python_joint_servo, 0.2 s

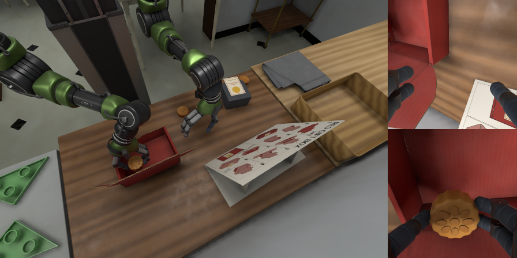R joints -43 -5 96 -38 -110 -49, 379 -55 95, 21 -1 -98, 0 100 -1, 48, tips 0 -32 145, 12 34 146, -12 34 146. L joints 5 -19 119 -11 -88 -93, 389 202 156, 20 -47 -86, 9 88 -46, 93, tips 0 55 146, 12 -54 147, -12 -54 147. Torso joints 760. Base. Camera 642 34 736, -40 24 -88, 46 89 3
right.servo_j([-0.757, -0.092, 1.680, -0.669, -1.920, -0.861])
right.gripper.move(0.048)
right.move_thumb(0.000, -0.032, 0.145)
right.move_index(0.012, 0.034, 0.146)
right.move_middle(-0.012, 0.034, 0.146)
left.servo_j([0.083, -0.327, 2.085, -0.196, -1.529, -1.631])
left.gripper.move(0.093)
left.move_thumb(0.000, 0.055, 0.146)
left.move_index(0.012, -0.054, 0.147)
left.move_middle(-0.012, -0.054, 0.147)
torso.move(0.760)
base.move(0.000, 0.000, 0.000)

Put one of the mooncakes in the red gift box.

right.servo_j([-0.736, -0.044, 1.492, -0.623, -1.808, -0.804])
right.gripper.move(0.034)
right.move_thumb(0.000, -0.021, 0.142)
right.move_index(0.012, 0.025, 0.145)
right.move_middle(-0.012, 0.024, 0.145)
left.servo_j([0.084, -0.327, 2.085, -0.195, -1.529, -1.631])
left.move_thumb(0.000, 0.056, 0.146)
left.move_middle(-0.012, -0.055, 0.147)
